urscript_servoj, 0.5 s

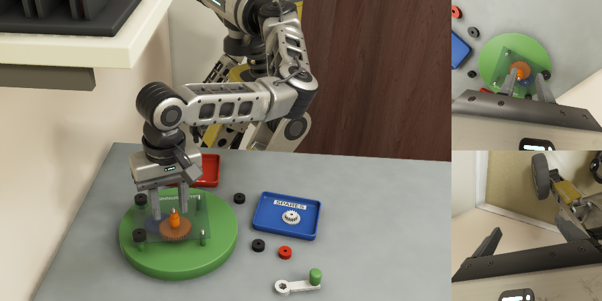R joints -42 9 -1 83 9 -41 0, 42 -271 459, 0 0 -100, 0 100 0, 110. L joints 76 65 -57 62 -104 105 -102, 463 537 965, 0 -1 -100, 100 -9 0, 38. Torso joints 377. Base. Camera 661 1136 1532, -37 -73 -58, -89 45 0
servoj([-0.7299, 0.1610, -0.0242, 1.4439, 0.1614, -0.7126, 0.0040]) # right
rq_move(0) # right
servoj([1.3235, 1.1387, -0.9997, 1.0791, -1.8227, 1.8255, -1.7767]) # left
rq_move(167) # left
set_torso([0.377])
set_base([0.000, 0.000, 0.0000])

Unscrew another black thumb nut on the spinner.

servoj([-0.7276, 0.1613, -0.0246, 1.4397, 0.1623, -0.7102, 0.0033]) # right
servoj([1.4114, 0.9142, -1.0587, 0.7925, -1.9182, 1.7724, -2.3538]) # left
set_base([0.000, 0.000, -0.0001])
